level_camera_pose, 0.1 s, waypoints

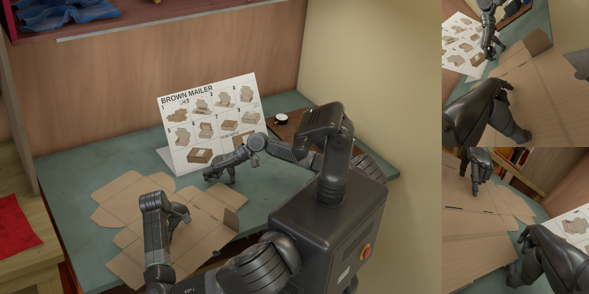R 22 1241 1449, -19 98 -7, -98 -20 -6, 31, tips 14 15 107, 16 78 108, 6 44 75, -10 40 66, -22 39 60. L -105 1234 1204, -1 100 0, -48 -1 -88, 70, tips 16 10 122, 15 -106 123, 6 -44 75, -10 -40 66, -21 -39 60. Base. Camera 2097, 2 59 80, 100 -3 0
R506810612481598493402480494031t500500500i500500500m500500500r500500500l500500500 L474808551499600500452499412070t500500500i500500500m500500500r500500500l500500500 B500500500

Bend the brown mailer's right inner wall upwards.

R504805611463590479408462501029t503502499r500500501 L474812550497600496453495412055t501498501i502515504r500500499l499501500 B500500501
